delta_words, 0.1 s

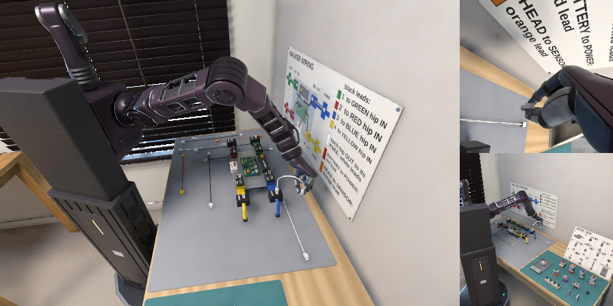R 196 520 468, -19 89 -41, 92 2 -38, 0, tips 12 31 104, 16 47 105, 6 38 53, -8 36 47, -18 35 43. Base. Camera 646, -5 60 80, 100 8 0

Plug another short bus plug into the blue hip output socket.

R left 23 up 9 away 29 tipnear 7 ccw 7 tipright 4t503514495i500487494m500500500r500500500l500500500 B500500500
